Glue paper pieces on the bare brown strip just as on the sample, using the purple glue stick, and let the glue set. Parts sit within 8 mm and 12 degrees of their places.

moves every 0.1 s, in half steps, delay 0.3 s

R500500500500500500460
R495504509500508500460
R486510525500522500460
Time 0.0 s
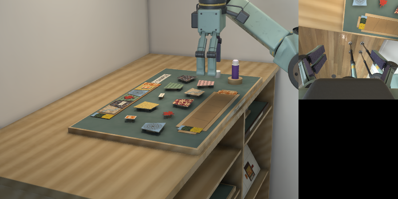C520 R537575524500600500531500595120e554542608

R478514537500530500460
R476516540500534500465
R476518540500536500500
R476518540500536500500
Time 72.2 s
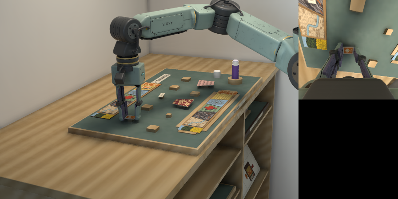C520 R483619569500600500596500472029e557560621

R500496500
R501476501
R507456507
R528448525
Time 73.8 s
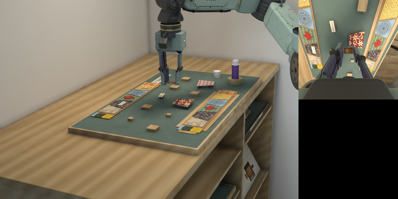C520 R517602600499600500594501465029e599554637

R572486569501504499500
R571486568501504499500
R574486568500504500500e578504484
R574486568500504500500e582480471
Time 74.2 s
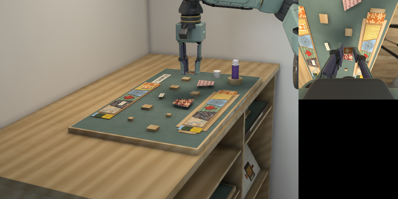C520 R534599616500600500592500461029e619557638

R574486568501506499500e573480469
R572488566e562500475
R572492569500504500500e558508477
R572496569e555490468
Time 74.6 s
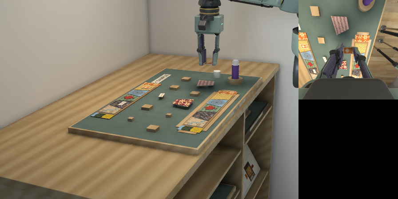C520 R550596631499600500591501459029e638557634

R572502566e550488467
R554516550501500499500
R535530533
R515532516
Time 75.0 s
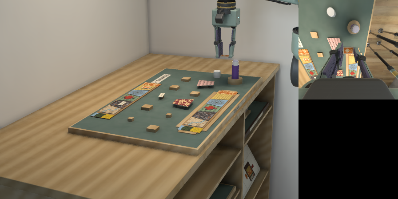C520 R568594648499600500590500456029e654556626

R504524504
R499512499
R499504499
hold
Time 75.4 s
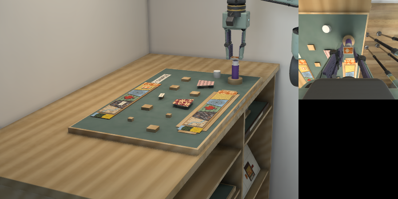C520 R574599654500600500590500456029e657559625

hold
R497482495
R493462483
R481468452
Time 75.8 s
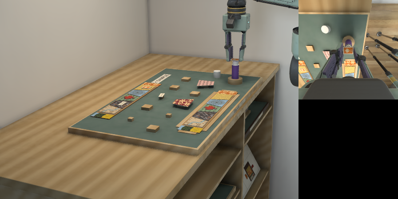C520 R574600654500600500590500456029e657560625

R468490421
R463512409
R463528406
R465544410e486494507
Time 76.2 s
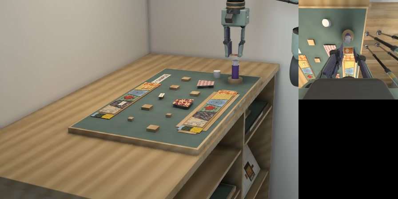C520 R571595647500600501590500456029e657557625

R466554414
R470558423
R473560434
R480556450
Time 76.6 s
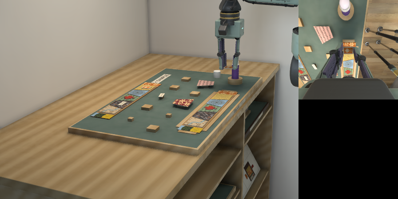C520 R564602627500600501590500456029e653554626

R488544471
R495524488
R498508496
hold
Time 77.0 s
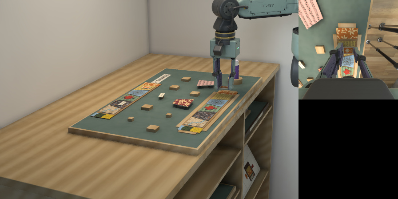C520 R559614614500600501590500456029e648555629

hold
R501508501
R501516501
R500516500
R500512500500500500510
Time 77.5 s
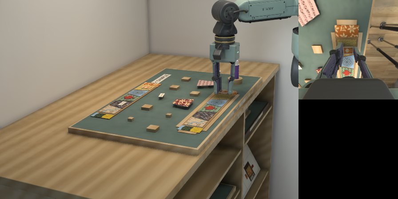C520 R558616613500600500590500456029e647556630

hold
hold
R500500500
hold
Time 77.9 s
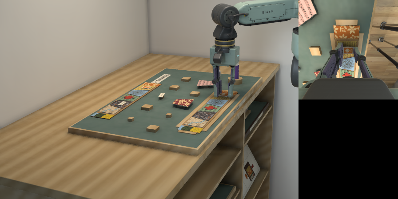C520 R558619613500600500590500456029e647558630

R500494500
R500486500500500500475
R500488500
hold
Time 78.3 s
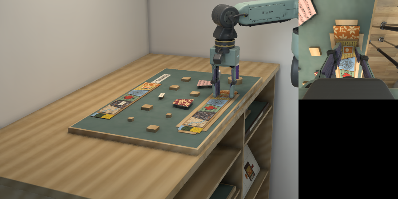C520 R558620613500600500590500456039e647558630

hold
hold
hold
R500502500
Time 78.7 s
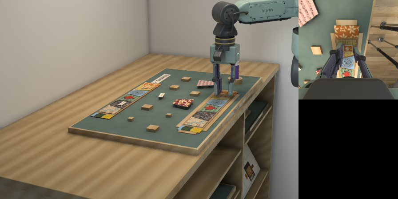C520 R558618613500600500590500456025e647557630

R500508500
R500512500
R500510500
R500506500
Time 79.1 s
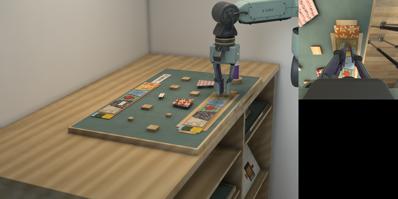C520 R558618613500600500590500456014e647557630

R500504500
hold
hold
R497480500500500500537
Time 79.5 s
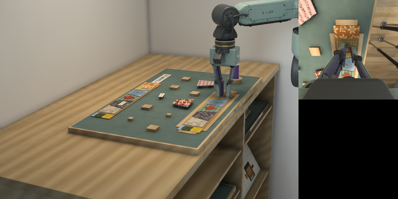C520 R558619613500600500590500456014e647558630

R492458501500502500500
R482456503500512500500
R473468503500522500500e469486508
R468484503500530500500e461504517
R460490502500536500500e457498515
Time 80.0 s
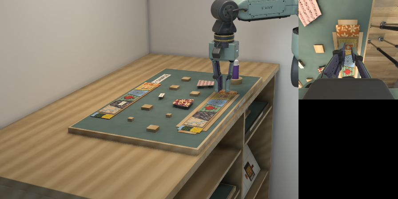C520 R557614613500600500589501454020e647556630

R459496504500536500500e458484508
R456498504500536500500e454494513
R456498504500536500500e453510517
R454498504500536500500e454502513
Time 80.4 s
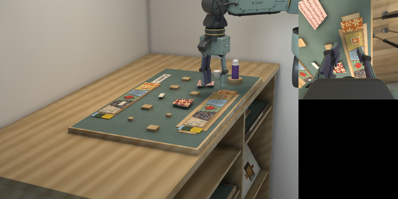C520 R548610614500600500573500432051e636553633

R456498504501536501500e455492506
R455496503501536501500e455500508
R456498504500536500500e454514513
R455500506500536500500e458506508
